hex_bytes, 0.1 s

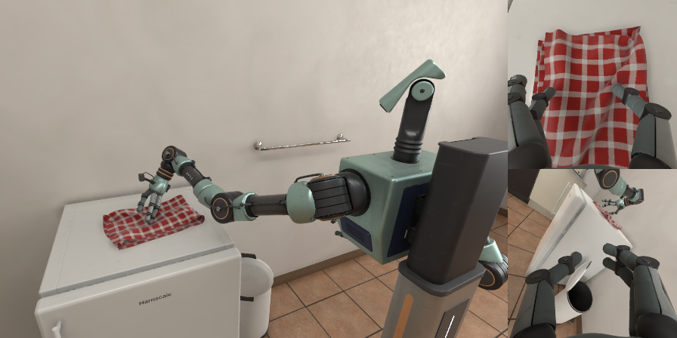R 349 575 921, -98 12 -13, -17 -70 69, 30, tips 0 -24 145, 12 23 147, -12 23 146. L -389 521 887, -45 81 -38, -57 6 82, 100, tips 0 38 144, 12 -94 135, -12 -64 147. Camera 1419, 1 35 94, 100 -4 0

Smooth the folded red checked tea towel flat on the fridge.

800800800800800800C228008008008008008008008008007D880583880680880F34780080D801800800800800800800
